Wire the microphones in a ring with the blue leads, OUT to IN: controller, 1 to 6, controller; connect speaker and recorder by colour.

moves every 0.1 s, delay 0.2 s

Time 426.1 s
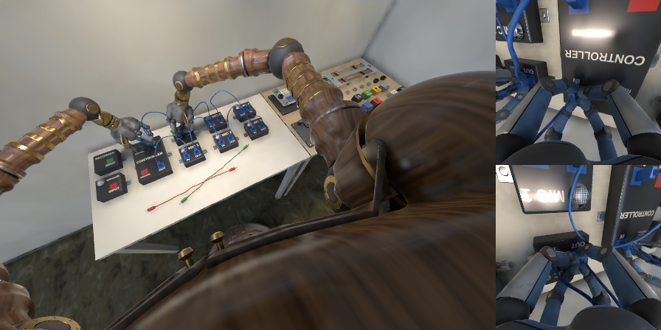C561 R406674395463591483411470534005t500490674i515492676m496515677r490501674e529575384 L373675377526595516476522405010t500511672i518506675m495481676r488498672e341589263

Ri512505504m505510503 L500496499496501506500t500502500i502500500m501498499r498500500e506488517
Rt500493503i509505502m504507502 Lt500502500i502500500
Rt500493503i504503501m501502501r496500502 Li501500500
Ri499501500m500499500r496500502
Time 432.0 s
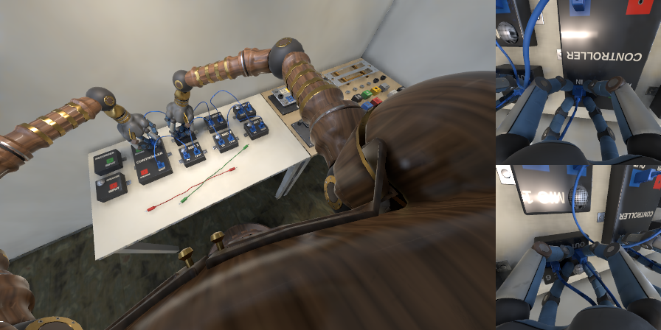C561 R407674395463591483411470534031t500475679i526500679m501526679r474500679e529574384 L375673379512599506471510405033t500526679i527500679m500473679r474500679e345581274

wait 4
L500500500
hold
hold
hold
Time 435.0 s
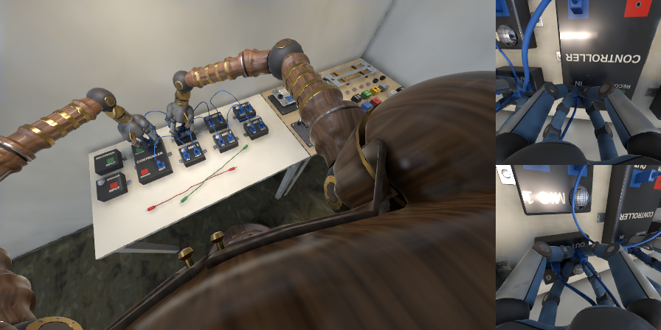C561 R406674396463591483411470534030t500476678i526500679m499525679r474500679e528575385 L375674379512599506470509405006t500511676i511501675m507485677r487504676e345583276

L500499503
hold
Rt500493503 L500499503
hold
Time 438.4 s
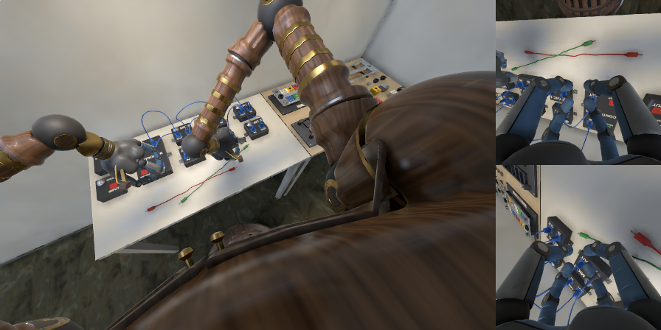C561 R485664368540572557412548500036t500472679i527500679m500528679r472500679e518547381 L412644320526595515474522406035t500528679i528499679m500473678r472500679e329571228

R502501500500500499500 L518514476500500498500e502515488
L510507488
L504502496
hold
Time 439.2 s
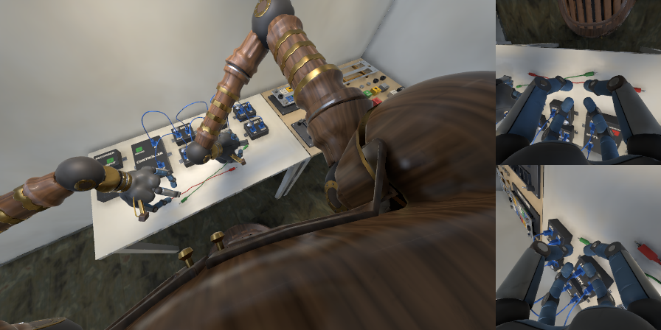C561 R487667368541570559414551500036t500472679i527500679m500528679r472500679e515550381 L424654304530594516476524406035t500528679i528500679m500473678r472500679e330581219

hold
R501500500
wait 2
R504504502500499501500
R507509506500498501500
R511516512500497500500
R514521517500496500500
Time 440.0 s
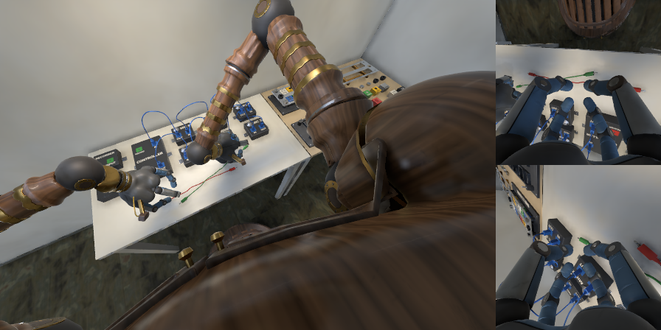C561 R487668368541570559414551500036t500472679i527500679m500528679r472500679e516551381 L424654305530594516476524406035t500528679i528500679m500473678r472500679e330581219

R515524519500495500500
R514522517500495500500e517516505
R511518512500497501500e521522505
R508513508t500504500i496500500m500497500r503500500e517517504
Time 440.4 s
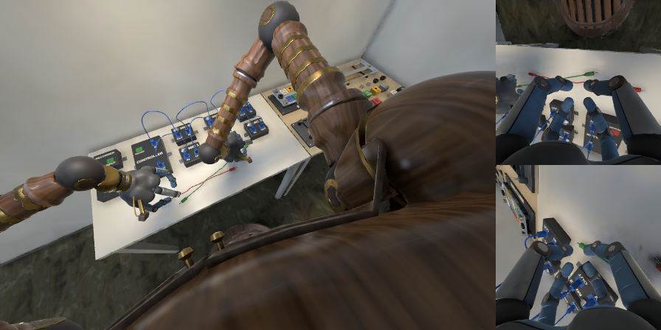C561 R492677376538570561414551495036t500472679i527500679m500528679r472500679e520555383 L424654305530594516476524406035t500528679i528500679m500473678r472500679e330581219

R504507505501499501500t500509500i490500500m500491500r508500500
R502503501t500509500i491500499r509500500
R501502499t500504498i493500497m500494498r506500498
Rt500504497i492501495m500492496r507500496
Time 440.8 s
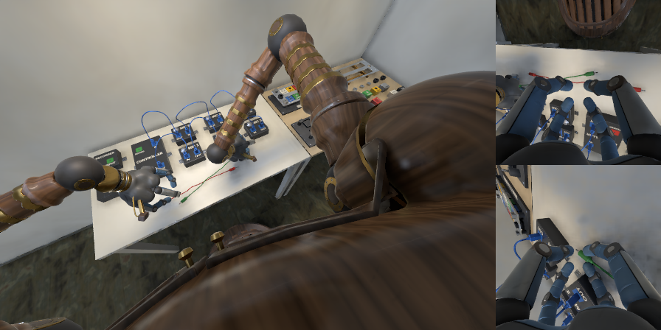C561 R495683380536570562414551493029t500476679i524500680m500525679r475500679e527561384 L423654304530594516476524406035t500528679i528500679m500473678r472500679e330581219

R501501500
Rt500505499i492502497m501492497r505500498
hold
R501500499t500502500i494503498
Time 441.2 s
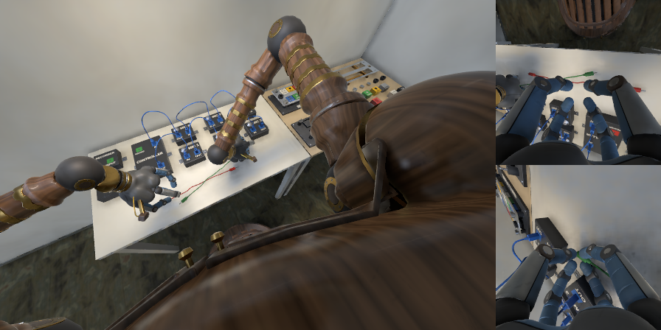C561 R495684380535569563414550492017t500483677i518498677m498519678r483500676e527562384 L423654305530594516476524406035t500528679i528500679m500473678r472500679e330581219

R501498499
R502494499
R503487495499503500500
R505480489499506501500
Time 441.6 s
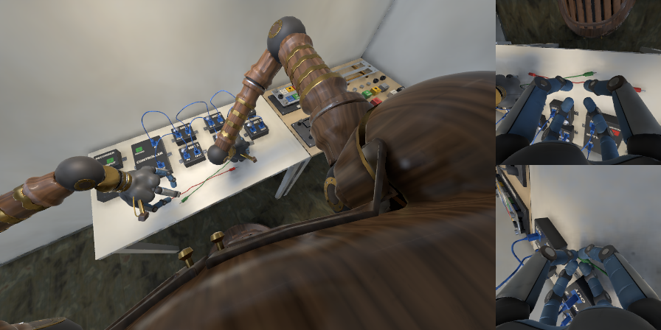C561 R495684380535569563414550492012t500486677i516497678m497517678r486500675e527562384 L423654305530594516476524406035t500528679i528500679m500473678r472500679e330581219

R508473481499510501500
R510469473498513501500e508488501
R511468468498516501500e505489500
R512467466499518500500e503490500
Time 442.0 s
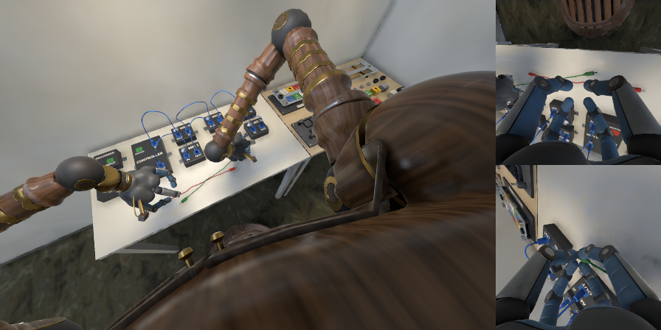C561 R497676375540571558413549499012t500486677i516497678m497517678r486500675e530558385 L423654305530594516476524406035t500528679i528500679m500473678r472500679e330581219

R513467466500518499500e501489500
R513467466500518499500e491477496
R513468467501517498500e489474496
R515469470501516497500e498483498
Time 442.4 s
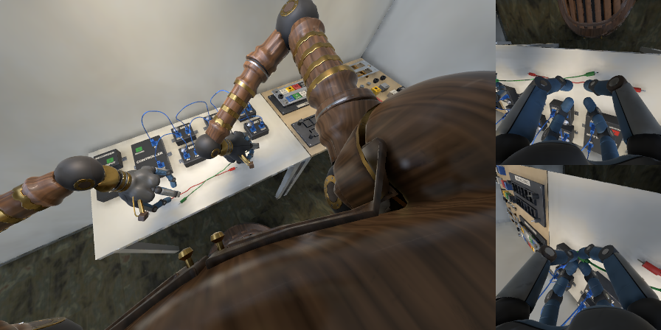C561 R502661360552572546415548520012t500486677i516497678m497517678r487500675e531552385 L423654305530594516476524406035t500528679i528500679m500473678r472500679e330580219

R522477480500513498500e511490499
R528485493500510498500
R530492503500506499500
R527498508499502501500
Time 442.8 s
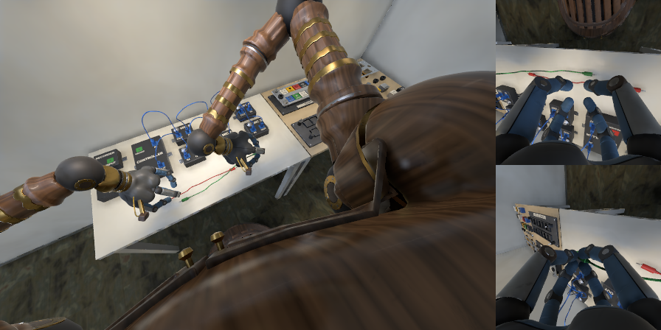C561 R510648348562571534422550539012t500486677i516497677m497517678r487500675e532544384 L424654305530594516476524406035t500528679i528500679m500473678r472500679e330581219

R517505508496500506500 L501500500500500501500
R508509505493500512500e552504500 L502500500499500502500
R503512504491500518500e569507497 L507502502497500506500
R502515505490499522500e577506490 L512503505494500511500
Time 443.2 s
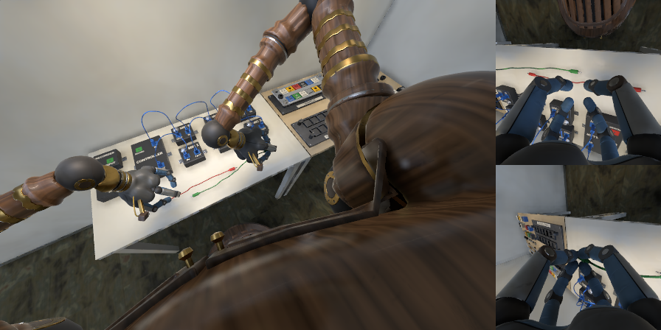C561 R520648350561574529422548541012t500486677i516497677m497517678r487500675e546540384 L423654305530594516476524406035t500528679i528500679m500473678r472500679e330580219

R503516505489499521500e576506485 L516504507492500514500e509496570
R502515504490499520500e571509481 L517505508492500515500e516499575
R500514503491499519500e567513478 L516506508492500516500
R500514503491499519500e566516473 L516506508491501517500
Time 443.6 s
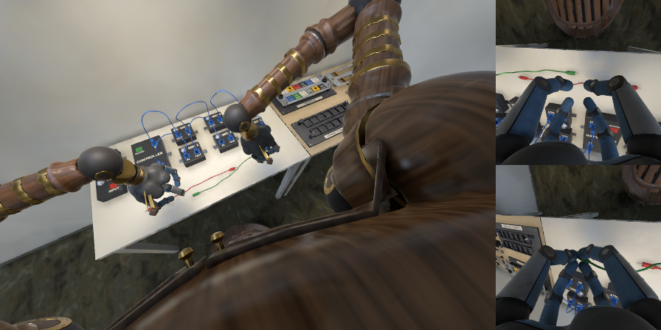C561 R520653352540590519412532535012t500486677i516497677m497517678r487500675e577543381 L426655306519598510473515405035t500528679i528500679m500473678r472500679e331578240

R501514503491499519500e561516470 L516506508491501517500
R501515503491499519500e559519467 L517507508491500517500
R500516503491500520500 L518508508491500517500
R499517502490500520500 L518508508491500517500
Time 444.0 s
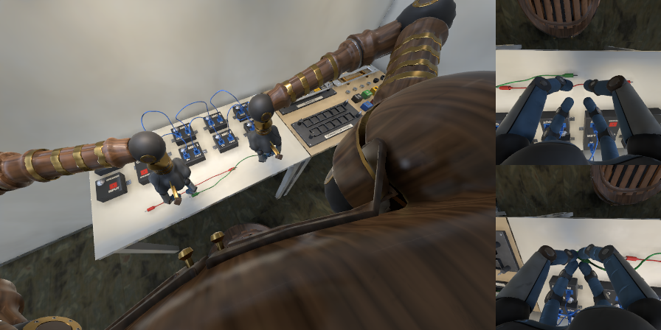C561 R518661353511599503405509530012t500486677i516497677m497517678r487500675e604549369 L433659310492600495472493404035t500528679i528500679m500473678r472500679e343574274

R499516502490499521500 L518508509491500518500
R498517502490499522500 L518509509490500519500
R498517503491500520500 L520510509490500520500
R498514502493500516500 L520511509490500520500
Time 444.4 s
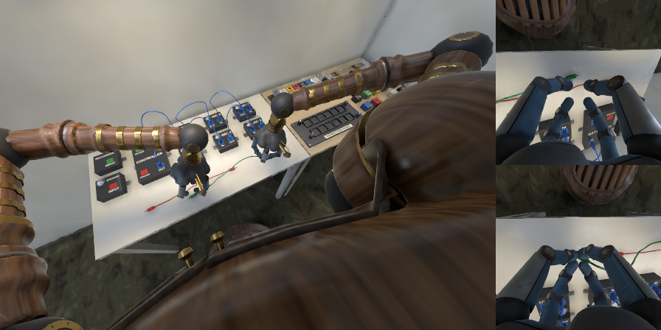C561 R517669354481598488406486530012t500486677i516497677m497517678r487500675e626561353 L439662313466592481477472407035t500528679i528500679m500473678r472500679e365574301

R498509501496500512500 L518510508491501517500e560509531
R499504499498500506500 L512507505494501512500e544500521
R499501498 L506503502497500507500e529495513
R498500498500500500500 L501501500499500503500e512498505
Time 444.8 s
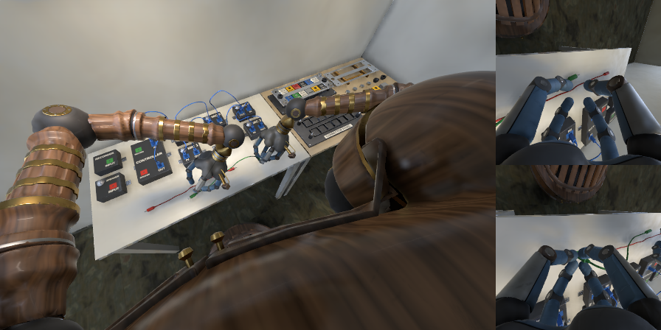C561 R515675355458588478411466532012t500486677i516497677m497517678r487500675e636574340 L447666317442574467488452413035t500528679i528500679m500473678r472500679e392578319

Le503500501
R500499499
hold
hold
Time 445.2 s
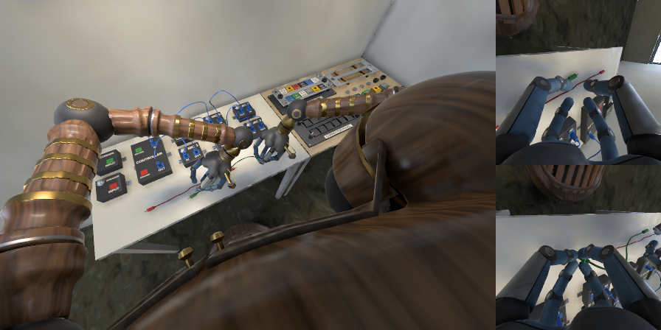C561 R515675355457587477412465532012t500486677i516497677m497517678r487500675e637575339 L448667318437569465491449415035t500528679i528500679m500473678r472500679e399578322

L500499499
R499499499 L499499499
R498499498 L498500498
hold
